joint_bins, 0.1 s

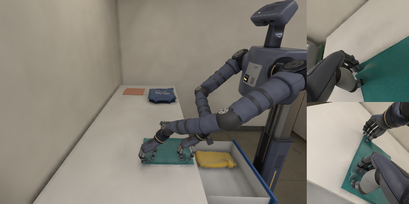R joints 50 -3 -99 76 14 -78 98, 455 122 832, 0 0 -100, 100 -3 0, 28, tips 15 26 124, 21 69 126, 4 68 125, -14 70 122, -28 69 110. L joints 61 17 -94 54 34 -43 70, 671 122 831, 0 0 -100, -100 -6 0, 27, tips 15 -25 124, 21 -69 126, 4 -66 125, -13 -68 122, -28 -71 110. Torso joints 828. Base. Camera 644 899 1487, 0 -93 -38, -100 0 0

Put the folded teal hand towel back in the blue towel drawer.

126 128 130 128 126 128 126 97 128 130 128 128 126 128 128 128 128 128 128 128 128 129 128 128 128 128 127 128 129 128 96 128 127 128 128 130 128 128 129 128 128 127 128 128 127 127 129 128 128 128
